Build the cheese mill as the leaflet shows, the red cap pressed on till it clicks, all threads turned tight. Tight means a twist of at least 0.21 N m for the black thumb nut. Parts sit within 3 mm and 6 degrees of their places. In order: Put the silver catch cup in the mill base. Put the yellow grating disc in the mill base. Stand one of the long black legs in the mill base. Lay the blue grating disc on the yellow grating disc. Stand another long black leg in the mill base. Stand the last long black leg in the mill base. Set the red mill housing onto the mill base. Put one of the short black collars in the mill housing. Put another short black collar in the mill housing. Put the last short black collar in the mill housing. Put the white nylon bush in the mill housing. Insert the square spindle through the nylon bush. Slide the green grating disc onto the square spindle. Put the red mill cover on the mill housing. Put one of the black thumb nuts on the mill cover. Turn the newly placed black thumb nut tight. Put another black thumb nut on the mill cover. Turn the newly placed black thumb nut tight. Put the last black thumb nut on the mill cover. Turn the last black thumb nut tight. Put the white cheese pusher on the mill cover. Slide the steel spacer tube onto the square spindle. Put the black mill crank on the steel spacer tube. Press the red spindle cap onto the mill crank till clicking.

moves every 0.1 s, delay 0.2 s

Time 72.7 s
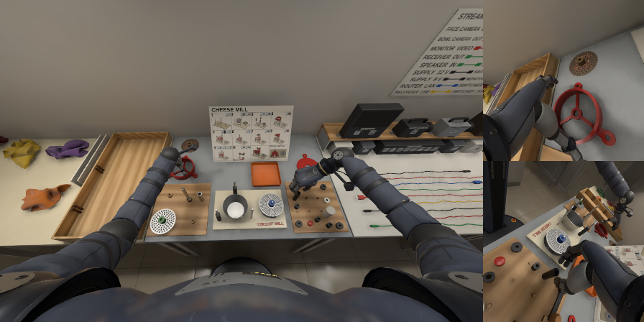C554 R566665332499600500402499481028t515525625i524568625m507569626r490540566l479539559e611604266 L420676374500600500552500415096t515534608i521373610m504373611r488372607l470378587e419617273 E500554

hold
hold
hold
R500507499
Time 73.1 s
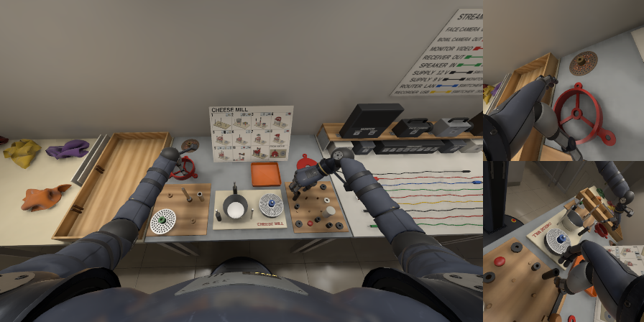C554 R566665332500600500402500481028t515525625i524568625m507569626r490540566l479539559e606609265 L421676374500600500552500415096t515534608i521373610m504373611r488372607l470378587e419617273 E500554

R499514498
R499518499
R500518500t500505500i500496500m500495500
R500515500t500506500m500494500
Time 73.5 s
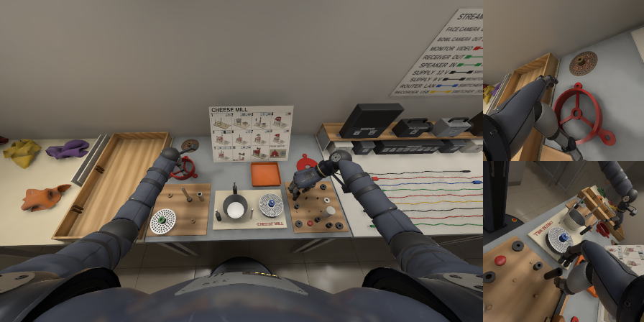C554 R566670332500600500402500481028t515525625i524568625m507569626r490540566l479539559e605610265 L421676374500600500552500415096t515534608i521373610m504373611r488372607l470378587e419617273 E500554

R500510500i500495500m500494500
R500505500t500505500i500495500m500494500
Rt500505500i500495500m500494500
Rt500505500i500495500m500494500
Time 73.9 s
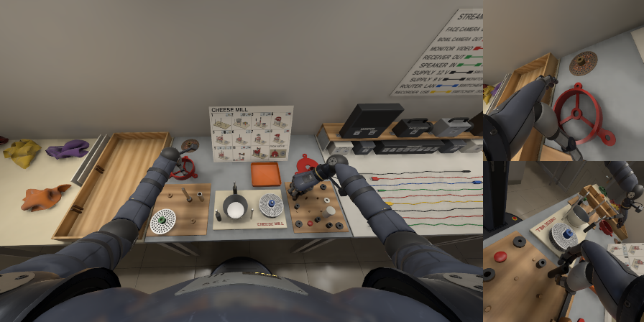C554 R566675332500600500402500481016t515531625i524563625m507562626r490540566l479539559e603611265 L421676374500600500552500415096t515534608i521373610m504373611r488372607l470378587e419617273 E500554

Rt500502499i500499500m499498499
Rt500508498i499498499m499496498
Rt501513495i499496498m499494496r500500497l500501498
R500498500t501517495i499493498m500493497l501500497
